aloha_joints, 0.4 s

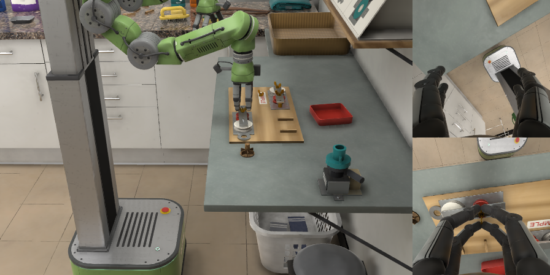R joints 6 -9 46 75 124 143 33, 483 -237 60, 1 0 -100, 9 100 0, 0, tips 18 -7 146, 18 7 146, -18 6 146, -18 -5 146. L joints -10 -54 93 79 73 -161 140, 362 145 167, 0 -2 -100, -52 -85 2, 126, tips 18 74 147, 18 -74 147, -18 -74 147, -18 74 147. Torso joints 808. Base. Camera 458 -1664 726, -6 88 -48, 100 5 -3
[-0.167, -0.950, 1.628, 1.378, 1.273, -2.813, 2.448, 1.00, 0.018, 0.074, 0.147, 0.018, -0.074, 0.147, -0.018, -0.074, 0.147, -0.018, 0.074, 0.147, 0.098, -0.155, 0.796, 1.303, 2.157, 2.500, 0.583, 0.00, 0.018, -0.007, 0.146, 0.018, 0.007, 0.146, -0.018, 0.006, 0.146, -0.018, -0.005, 0.146, 0.808, 0.000, 0.000, 0.000]

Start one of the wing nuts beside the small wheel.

[-0.168, -0.948, 1.630, 1.375, 1.273, -2.813, 2.449, 1.00, 0.018, 0.074, 0.147, 0.018, -0.074, 0.147, -0.018, -0.074, 0.147, -0.018, 0.074, 0.147, 0.101, -0.072, 0.619, 1.434, 2.079, 2.592, 1.446, 0.00, 0.018, -0.001, 0.144, 0.019, -0.001, 0.143, -0.017, 0.000, 0.143, -0.017, -0.001, 0.144, 0.808, 0.000, 0.000, 0.000]
